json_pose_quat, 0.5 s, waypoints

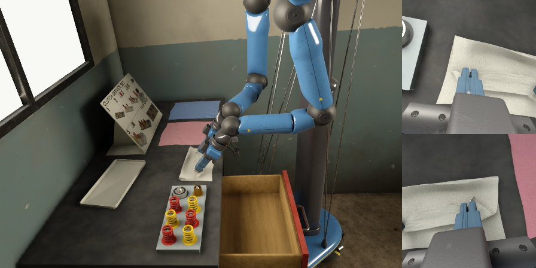R 393 33 836, 61 -11 -79, -17 -98 0, 3. L 414 168 836, 61 -10 -79, -17 -99 0, 3. Base. Camera 434 1205 1545, -3 -88 -48, -99 9 -9
{"right": {"position": [0.393, 0.033, 0.836], "rotation": [0.029, 0.942, -0.082, 0.324], "gripper": 0.003}, "left": {"position": [0.414, 0.168, 0.836], "rotation": [0.026, 0.942, -0.082, 0.324], "gripper": 0.003}, "base": [0.000, 0.000, 0.000]}

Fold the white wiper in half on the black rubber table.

{"right": {"position": [0.387, 0.034, 0.834], "rotation": [0.031, 0.945, -0.080, 0.316], "gripper": 0.005}, "left": {"position": [0.403, 0.172, 0.834], "rotation": [0.027, 0.944, -0.080, 0.320], "gripper": 0.004}}
